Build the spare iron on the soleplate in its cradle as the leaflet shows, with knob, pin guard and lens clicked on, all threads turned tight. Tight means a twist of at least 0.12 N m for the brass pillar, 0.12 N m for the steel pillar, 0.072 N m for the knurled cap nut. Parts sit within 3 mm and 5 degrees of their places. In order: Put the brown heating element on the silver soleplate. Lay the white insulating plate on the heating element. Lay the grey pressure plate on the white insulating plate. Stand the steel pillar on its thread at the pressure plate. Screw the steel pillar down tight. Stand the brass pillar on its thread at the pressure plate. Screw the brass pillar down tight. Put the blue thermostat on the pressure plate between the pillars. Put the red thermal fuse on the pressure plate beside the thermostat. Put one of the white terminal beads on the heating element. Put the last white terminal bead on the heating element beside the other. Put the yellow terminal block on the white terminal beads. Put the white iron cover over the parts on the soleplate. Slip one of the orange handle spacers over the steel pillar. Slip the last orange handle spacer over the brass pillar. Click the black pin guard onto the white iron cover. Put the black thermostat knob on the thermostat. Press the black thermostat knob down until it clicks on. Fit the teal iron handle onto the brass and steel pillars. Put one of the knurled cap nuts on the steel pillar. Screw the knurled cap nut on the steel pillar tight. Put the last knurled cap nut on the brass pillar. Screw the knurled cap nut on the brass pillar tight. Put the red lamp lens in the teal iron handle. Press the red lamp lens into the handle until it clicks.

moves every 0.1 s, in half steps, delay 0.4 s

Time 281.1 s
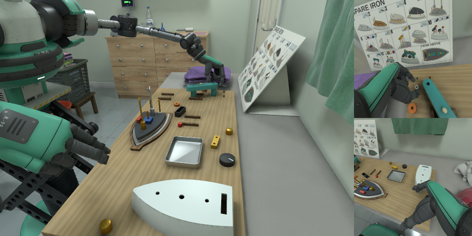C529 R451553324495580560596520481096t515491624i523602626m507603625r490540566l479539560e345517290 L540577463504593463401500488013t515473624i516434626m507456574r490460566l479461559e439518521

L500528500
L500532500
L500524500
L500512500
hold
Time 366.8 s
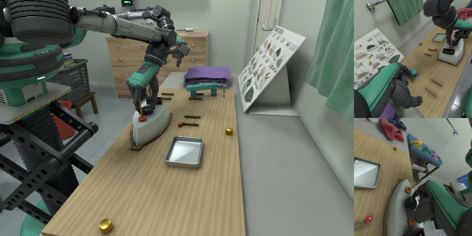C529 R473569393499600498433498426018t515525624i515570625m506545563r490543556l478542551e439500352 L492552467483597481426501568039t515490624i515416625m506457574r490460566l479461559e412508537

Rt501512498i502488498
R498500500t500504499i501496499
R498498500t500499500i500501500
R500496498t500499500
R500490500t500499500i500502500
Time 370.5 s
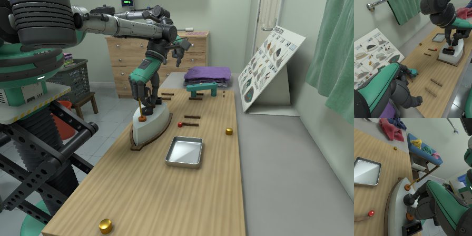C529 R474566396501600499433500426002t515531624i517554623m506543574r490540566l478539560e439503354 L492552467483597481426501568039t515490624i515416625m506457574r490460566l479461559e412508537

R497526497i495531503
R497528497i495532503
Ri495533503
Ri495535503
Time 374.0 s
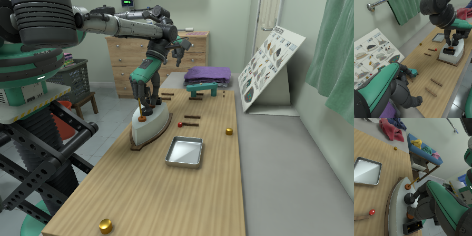C529 R475566397501600498433500426005t515531625i516559623m507543574r490540566l478539560e439503355 L492552467483597481426501568039t515490624i515416625m506457574r490460566l479461559e412508537

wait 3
Lt500501501i500498501m500500502
Lt500507501i502491501m499498515
Ri494537502 Lt500514500i505484500m498486536
Lt500518499i506483500m499455547
Lt500516498i506489499m501441535
Li504493499m502452515
Lm502474501
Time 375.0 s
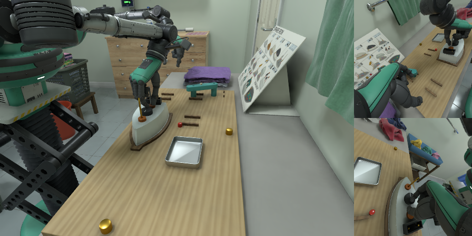C529 R475566397501600498433500426005t515531625i516559623m507543574r490540566l478539560e439503355 L492552467483597481426501568042t515492625i515413626m506457578r490460566l479461559e412508537

hold
hold
R496520493 L514504491502506500500t500498501i500501501m500502500
R496512493 L529510483503512497500t500493501i500507501m500508500
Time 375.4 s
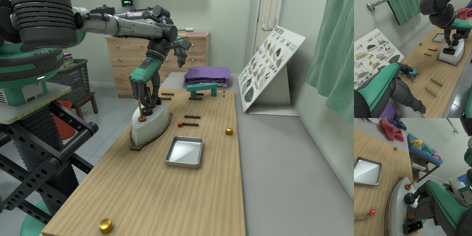C529 R475566397501600498433500426005t515531625i516559623m507543574r490540566l478539560e439503355 L492552468483597481426501568096t515511623i523396625m506402626r490460566l479461559e412508537

R497504495i495534501 L544516476506520492500t500488501i500512501m500512500
R497496495i496525499e499488494 L553520470508528490500t500486501i501510500m500512500e565468469
R499476496i500494500e497472497 L562524466508536488500m500512500
R498458500i503474501e496462501 L568524466509542484500i500507499m500512500
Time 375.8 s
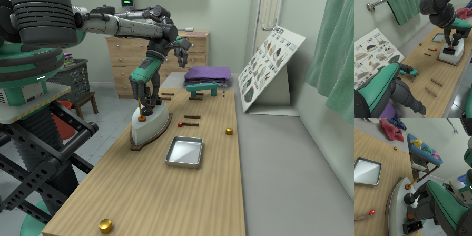C529 R475566397501600498433500426005t515531625i516559624m507543574r490540566l478539560e439503355 L492552467483597481427501568096t515513623i523394624m507394625r490460566l479461559e413507537

R498452502i503472500e495458505 L568530466508544482500t500497498i500511500m500512500
R498448500500498500500i502481499e493452506 L566528467506542482500t500492499i500512500m500512500
R497446497500490498500i501491498e489450498 L557524471503536485500t500489500i500511500m500510500
R495448487499480494500e487448489 L548520475501528487500t500488500i500505500m500505500
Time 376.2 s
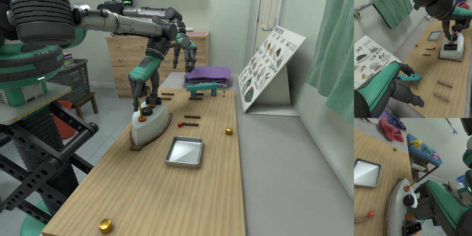C529 R474564395501600499433500426022t515531625i511592626m506543574r490540566l478539560e439500354 L504556461486599489443501582074t515497626i524408626m506408625r490460566l479461559e427501530

R486464464497466488500e477438460 L537516482502520489500t500490500i500505500m500503500
R477484442497454486500e467436436 L526512486501512494500t500497500m500503500
R473496426497446484500 L513504493499506496500t501482497i499512498m500511497r500499498l500499499
R473504424498442482500e457472401 Lt500498500i500502500m500501500r500499500l500499500
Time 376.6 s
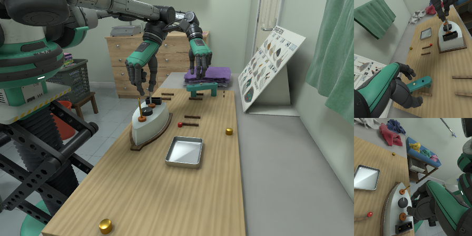C529 R474553396502600499435500424008t515531625i515564626m507543574r490540566l478539560e437490354 L519562455496600497471502596053t515490624i524420626m506423625r490460566l479461559e443500517

R473504426500440482500e450484394 Lt501488498i499507499m500504499r500500499l500500499
R474506428502442483500 L498502500t499507501i501496501m500494502r500500501l500500501
R474506428504442483500
R476506428507442484500 Lm500496501r500500501
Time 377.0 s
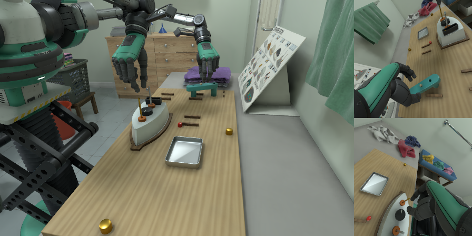C529 R471548384512599499462504407007t515531625i515563625m507543574r490540566l478539560e431478341 L525565452500600497482503598037t515480624i524427625m506429625r490460566l479461559e449502511

R476506428509442484500 Li500498500
R476506428509442486500
R476506428511440487500e341564396
R477506425514440489500e324592417
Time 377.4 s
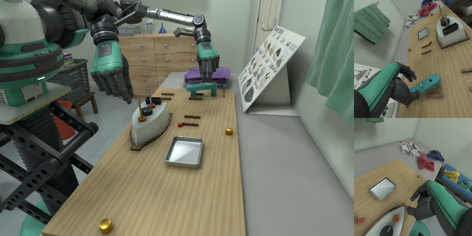C529 R466549369524597510507508401007t515531625i515563625m507543574r490540566l478539560e417475318 L525565452501600497482503598034t515477624i524428625m506428625r490459566l478461559e449502511

R477506425514442491500e321622442
R477508425514442491500
R478508421515444493500
R478506421515446495500
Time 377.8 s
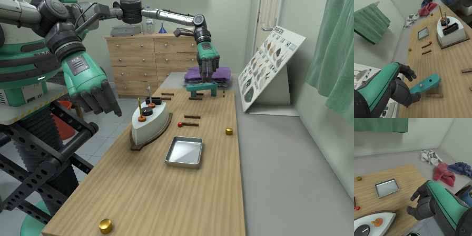C529 R461551354525593529550513414007t515531625i515563625m507543574r490540566l478539560e389485293 L525565452501600497482503598039t515480624i524426625m506426625r490460566l478461559e449502511

R480506429514450497500
R484506438512458497500
R489502451510468498500
R490502465508476498500
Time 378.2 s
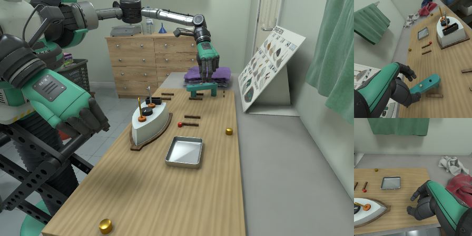C529 R456551342516587546579517441007t515531625i515563625m507543574r490540566l478539560e354509287 L525565452501600497481503598039t515480624i524426625m506426625r490460566l478461559e449502511

R494500483
R497500495500496500500
hold
hold
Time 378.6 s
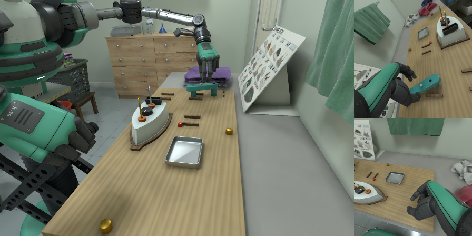C529 R452552327499581559595520475007t515531625i515563625m507543574r490540566l478539560e345515289 L525565452501600497481503598039t515480624i524426625m506426625r490460566l478461559e449502511

L498518500
L498538500502500500500
L498542500
L500532500
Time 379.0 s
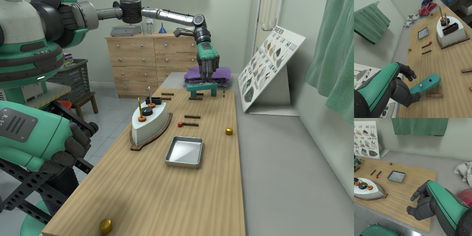C529 R451552324496580560596520481007t515531625i515563625m507543574r490540566l478539560e345516290 L525565452501600497481503598039t515480624i524426625m506426625r490460566l478461559e449502511

L500518500
hold
hold
hold
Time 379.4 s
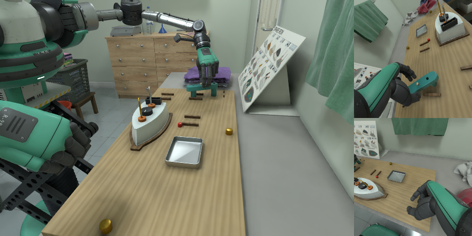C529 R451552324496580560596520481007t515531625i515563625m507543574r490540566l478539560e345516290 L524570452501600498482502598039t515480624i524426625m506426625r490460566l478461559e449504511

hold
Lt500497500i500503500m500503500
Lt500495500i500505500m500505500
Li500505500m500505500
Lt500496500i500505500m500505500
Lt500496500i500505500m500505500
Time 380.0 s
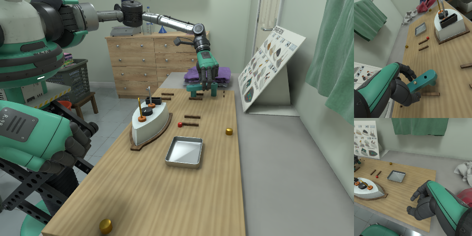C529 R451552324496580560596520481007t515531625i515563625m507543574r490540566l478539560e345516290 L524573452501600498482502598039t515480624i524426625m506426625r490460566l478461559e449505511

Li500505500m500505500
Lt500501500i500505500m500501500
Lt501488497i499506498m500506497r500500499l501500499
Lt503474492i498511496m499511495r500500497l501500497
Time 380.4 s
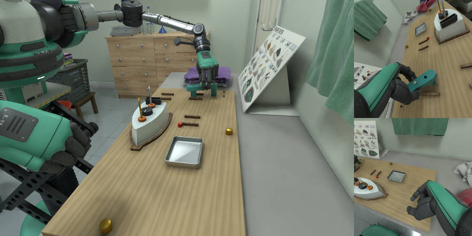C529 R451552324496580560596520481007t515531625i515563625m507543574r490540566l478539560e345516290 L524573452501600498482502598027t515475624i524432625m506432626r490460566l478461559e449505511

Lt504464486i498515494m499516493
L498498500r500500497
L498494500t504466486i498517494m499517493r500500497l501500498
L500490500l501500498
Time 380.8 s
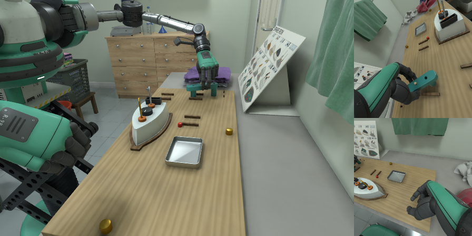C529 R451552324496580560596520481007t515531625i515563625m507543574r490540566l478539560e345516290 L524573452501600498482502598024t515474624i524436625m507435625r490459566l479461559e449505511

L500486500r500500497l500500498
L500484500r500500497l500500498
hold
Lr500499497l500499498
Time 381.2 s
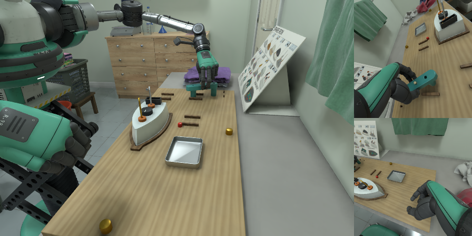C529 R451552324496580560596520481007t515531625i515563625m507543574r490540566l478539560e345516290 L524573452501600498482502598022t515472624i524436625m506435625r490460562l479461556e449505511

hold
hold
L500492500r499499499l500499499
L498484500
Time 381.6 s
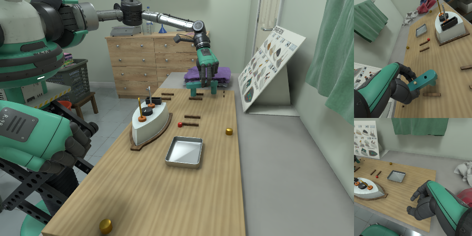C529 R451552324496580560596520481007t515531625i515563625m507543574r490540566l478539560e345516290 L524571452501600498481502598022t515472624i524436625m506435625r491459558l479460553e449504511

L498472498500496500500
L494460493500492500500r500499499l500499499
L481456478500484500500e484472518
L464456459500478500500e475464524
L448460442500470500500
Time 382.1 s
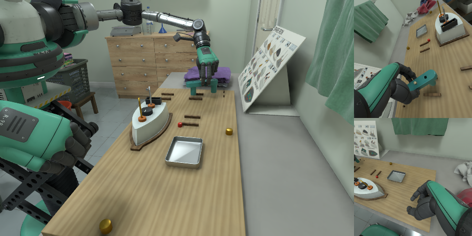C529 R451552324496580560596520481007t515531625i515563625m507543574r490540566l478539560e345516290 L524569452501600498481502598022t515472624i524436625m506435625r490458557l478459552e449504511

L439460430500464500500
L434462425498460500500
L435462422498458500500e491464498
L435462422498456502500e499464488
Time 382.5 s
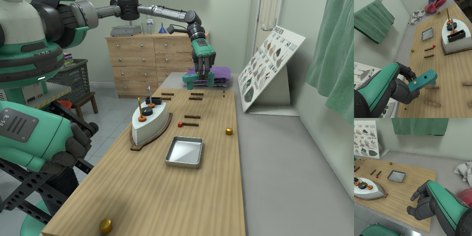C529 R451552324495580560596520481007t515531625i515563625m507543574r490540566l478539560e345516290 L519560446501600498468502595022t515472624i524436625m506435625r490458556l478458551e445498515

L434462423500454502500e509468477
L434462423500454502500
L435460422498454500500
L435460422498456500500
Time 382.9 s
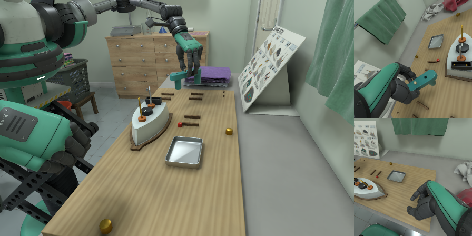C529 R451552324496580560596520481007t515531625i515563625m507543574r490540566l478539560e345516290 L505552429502600498442503581022t515472624i524436625m506435625r490458556l478458551e441490517

L435462422500458500500
L436464424500460502500e521440409
L439466428498462502500e514442405
L447476436498468500500
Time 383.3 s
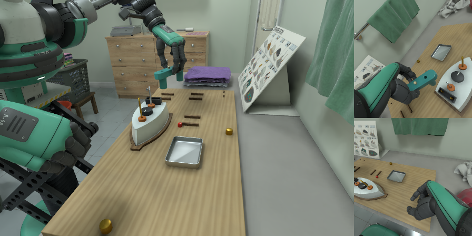C529 R451552324496580560596520481007t515531625i515563625m507543574r490540566l478539560e345516290 L491544413503600499418503558022t515472624i524436625m506435625r490458556l478458551e444482510

L456492448500476500500
L475512471500484502500
L492524490498492502500
L500520500
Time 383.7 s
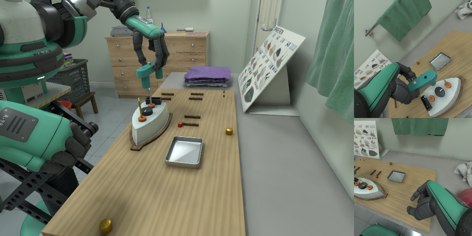C529 R451552324496580560596520481007t515531625i515563625m507543574r490540566l478539560e345516290 L478536397503600499405503532022t515472624i524436625m506435625r490458556l478458551e449470492

L500506502500500500500
hold
hold
hold
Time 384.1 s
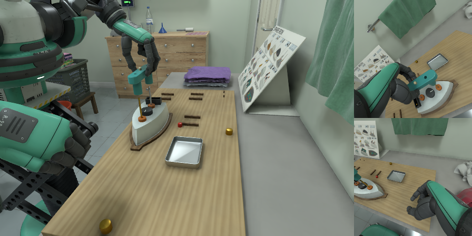C529 R451553324495580560596520481007t515531625i515563625m507543574r490540566l478539560e345515290 L473539392502600500403502522022t515472624i524436625m506435625r490458556l478458551e450467481

hold
L500506500500498500500
L500512500500498502500
L500510500
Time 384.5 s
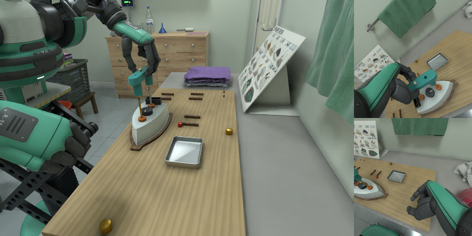C529 R451552324496580560596520481007t515531625i515563625m507543574r490540566l478539560e345515290 L473540392502600500403502522022t515472624i524436625m506435625r490458556l478458551e451468480

L500504500
L498502500
L498504500
L500506500
L500506500
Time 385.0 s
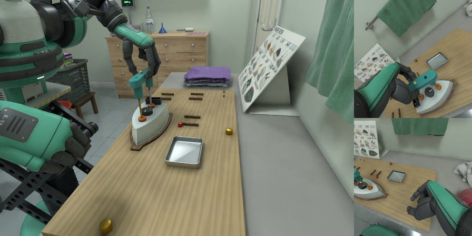C529 R451552324496580560596520481007t515531625i515563625m507543574r490540566l478539560e345515290 L473541392501600500402501522022t515472624i524436625m506435625r490458556l478458551e451468480

L500506500
L500504500
hold
L500500502
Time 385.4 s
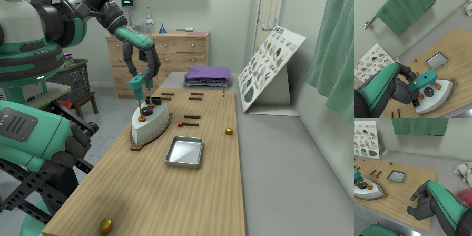C529 R451552324496580560596520481007t515531625i515563625m507543574r490540566l478539560e345515290 L473543392501600500402501522022t515472624i524436625m506435625r490458556l478458551e452469479

hold
hold
L500510500e499498496
L500524500e502502491
L498538500
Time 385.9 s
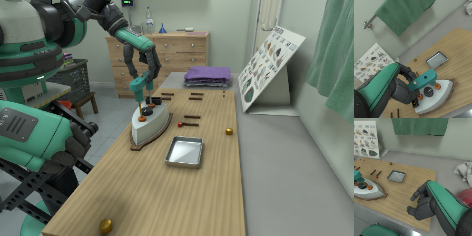C529 R451552324496580560596520481007t515531625i515563625m507543574r490540566l478539560e345515290 L473544392501600500402501522022t515472624i524436625m506435625r490458556l478458551e452469479

L501552504t502466486i497518494m500516494r500499500
L502548502
L500536502
L500528500
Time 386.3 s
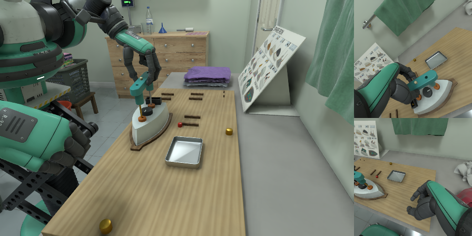C529 R451552324496580560596520481007t515531625i515563625m507543574r490540566l478539560e345516290 L473546391502600500402502522022t515472624i524435625m506435625r490458556l478458551e452469478

L500522500
hold
L500504500
hold
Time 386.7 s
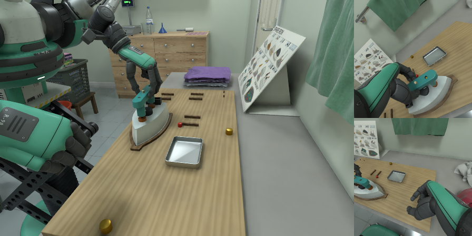C529 R451552324496580560596520481007t515531625i515563625m507543574r490540566l478539560e345516290 L473556392501600500402501522022t515472624i524436625m508435625r490457556l478458551e455473476

hold
R517504511498498500500t500494500i500506500 Lt501482495i498509497m499508497
R533510521494496501500t500493500i500507500 L500502500t501500500i500501500m500501500
R550514532490494500500 L502500500t500501500i500499500m500499500
R560516540489494498500 Lt500501500i500498500m500498500
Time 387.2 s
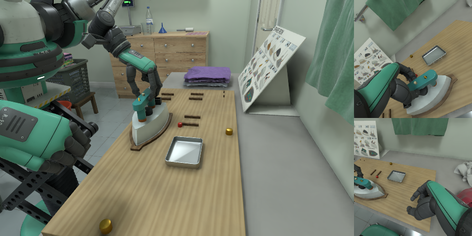C529 R451552324496580560596520481007t515531625i515563625m507543574r490540566l478539560e345516290 L473558392502600500402502521022t515472624i524436625m508435625r490457556l478458551e455475475

R573518549487492497500 L500498502t500501500i500497500m500498500
R582520555483490496500 L500492502t500501500i500497500m500497500e494488501
R587522560480490494500e619452508 L500478500t500505500i500494500m500494500r500502503l500501503
R586522563480490494500 L500464502t500504500m499495500r500501503
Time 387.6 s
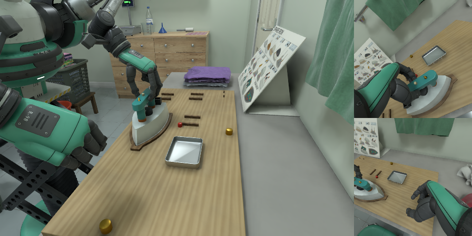C529 R457554328493582556596520483016t515525625i515569625m507543574r490540566l478539560e353510287 L473558392502600500402502522025t515475625i524435626m508435626r490457556l478458551e455475475

R586524563480488494500 L503454516498504500500t500502500r500502507l501502506
R587522560478488493500 L507452533496508501500r500500504l500501503
R588522562477488491500 L514472561494512501500r500501503l500500503
R586522563479488490500 L521494585492516502500r500500502l500500502e469524618
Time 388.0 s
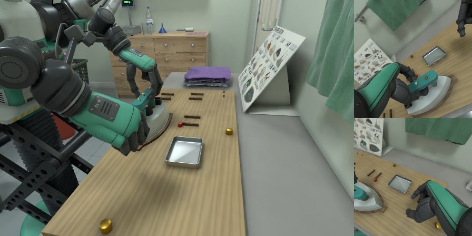C529 R474559339492589546598516488017t515524625i515570625m507543574r490540566l478539560e376498287 L473556392501600500402501522031t515477625i524431626m508431626r490457557l478458551e454473476

R586522563480488492500 L524506597491520504500e456538631
R587522560479490490500 L524508599491520504500r500500502e445550629
R587522560481490490500 L524508599491520504500r500500502l501500501e437572621
R585522559481488490500 L524506599491520504500e427586613
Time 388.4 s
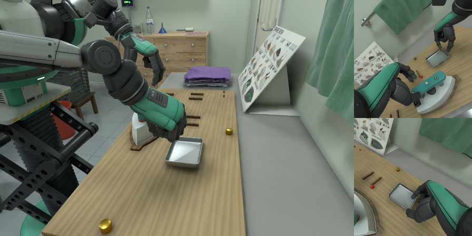C529 R490564350491594533599511494017t515524625i515570625m507543574r490540566l478539560e401493296 L475547396501600498403502525036t515479625i524427626m507428626r490459562l478460556e451472489

R583526557481490490500 L523508601491520506500r500501501e421590594
R580522554483490489500 L525506601493520506500r500501501l500501501e420582575
R570520546488492492500 L527508601493522506500e426568553
R560514538490494492500 L526506599493522506500
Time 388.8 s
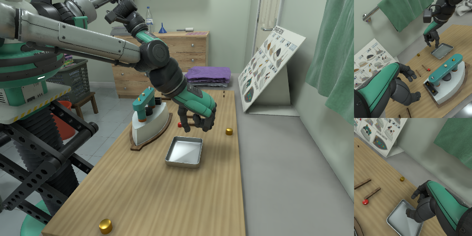C529 R511570365495599516600504503017t515524625i515570625m507543574r490540566l478539560e420493312 L480548419497599490409502541036t515479625i524427626m507428626r490459565l478460558e439483516

R545514527492496494500 L523506593493520506500
R531510520495498495500 L522506589495518505500
R518504508 L519506578497514503500
R506500501 L516504562497512503500
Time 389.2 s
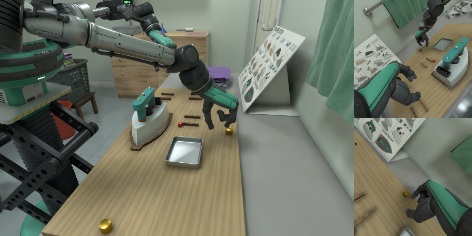C529 R527575376500600505599500511017t515524625i515570625m507543574r490540566l478539560e433500330 L485550441491598485416501554036t515479625i524427626m507428626r490460566l479461559e423501533

L510502547498508502500
L507502533498506502500
L504502518
hold
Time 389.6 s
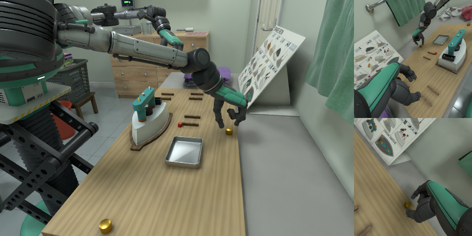C529 R534578381503600501599497513017t515524625i515570625m507543574r490540566l478539560e437505340 L490551459485597481423501564036t515479625i524427626m507428626r490460566l479461559e413507537

hold
L500498500
R500500500
R500512500
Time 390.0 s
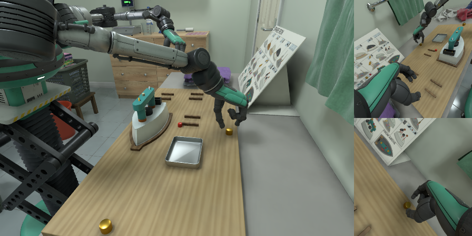C529 R535578381503600501599497513017t515524625i515570625m507543574r490540566l478539560e436505340 L492552467483596480426501567036t515479625i524427626m507428626r490460566l479461559e411508537

R500522500
R500526500
R500520500
R498510500
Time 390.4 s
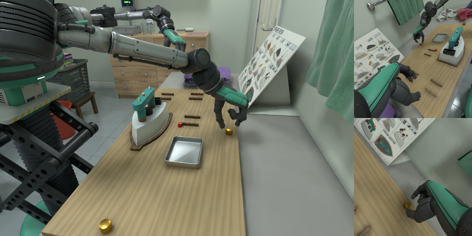C529 R535578381503600501599497513017t515524625i515570625m507543574r490540566l478539560e436505340 L492552467483597480426500568036t515479625i524427626m507428626r490460566l479461559e412508537

R498502500
hold
hold
R500498500498500500500t501504500i500498500
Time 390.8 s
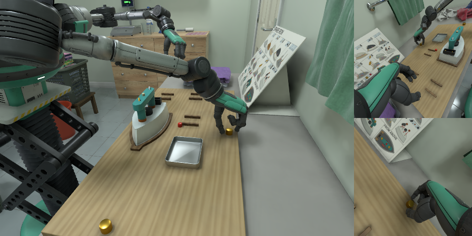C529 R535583381503600501599497513017t515524625i515570625m507543574r490540566l478539560e437508341 L492552467483597480426500568036t515479625i524427626m507428626r490460566l479461559e412508537

Rt501506500i500496500
hold
Rt500505500i500496500
Rt500504500i500496500
Rt500505500i500496500
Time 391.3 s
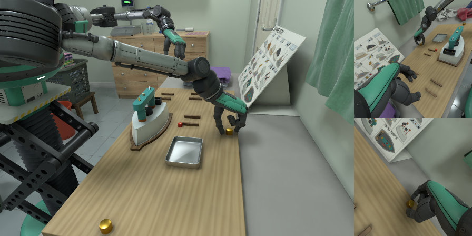C529 R535583381503600500599497513017t515525625i515569625m507543574r490540566l478539560e437508341 L492552467483597480426500568036t515479625i524427626m507428626r490460566l479461559e412508537

Rt499500500i500498500
Rt500507498i501494498r500500499l501501499
R500494500t501513495i502487496m500500497r500500497l501500497
R500488500t502519493i503482494
